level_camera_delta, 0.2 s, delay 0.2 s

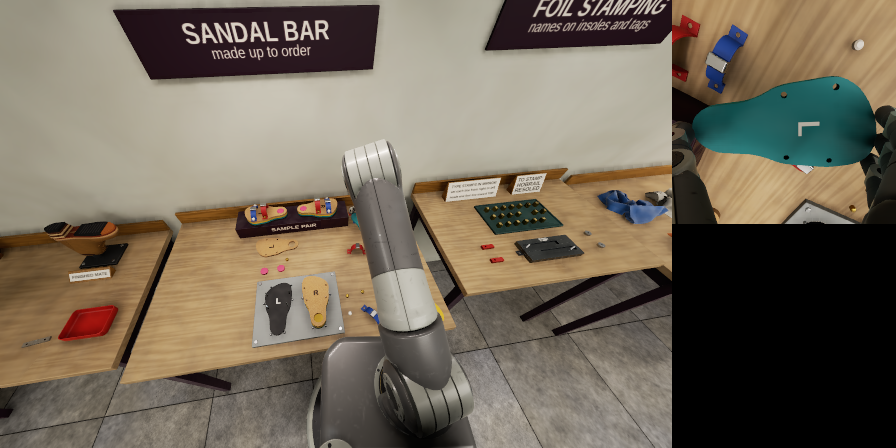R 140 786 660, 0 100 1, 60 1 -80, 152, tips 0 -109 165, 30 104 169, 0 110 166, -30 104 169. Base. Camera 1701, 0 76 65, 100 0 0

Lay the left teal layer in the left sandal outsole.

R429500428499438500500t500505503i500500500m500493504r500500500 B500500500
